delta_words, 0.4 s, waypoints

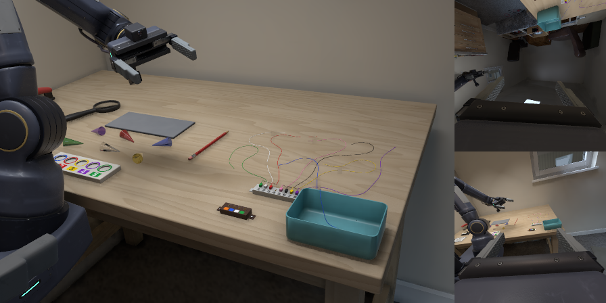R -193 180 259, 42 16 89, 89 10 -44, 110. L -133 217 802, 59 17 -79, 81 -15 57, 110. Camera 1282, -3 45 89, 100 7 0

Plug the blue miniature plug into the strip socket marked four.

R right 1 down 1 L right 46 down 30 near 28 tipaway 16 cw 6 tipright 1 close 26
